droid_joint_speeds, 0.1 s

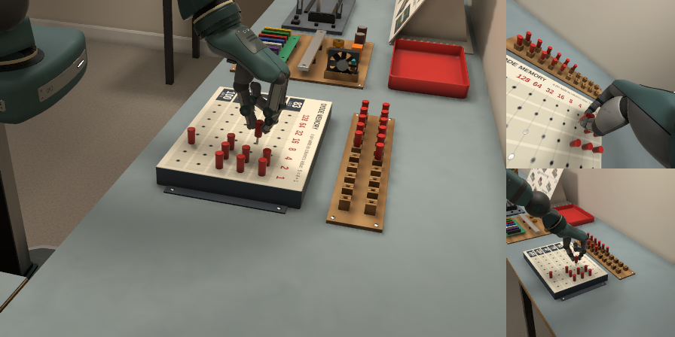R joints 23 13 118 12 0, 544 -187 78, 0 0 -100, 92 -39 0, 0, tips 15 37 123, 16 57 125, 7 44 63. Torso joints 485. Camera 631 -936 447, -11 86 -51, 99 15 4

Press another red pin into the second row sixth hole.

[0.03, -0.01, 0.09, -0.08, -0.03, 1.00, 0.000, 0.000, 0.000, 0.000, 0.000, 0.000, 0.000, 0.000, 0.000, 0.000]
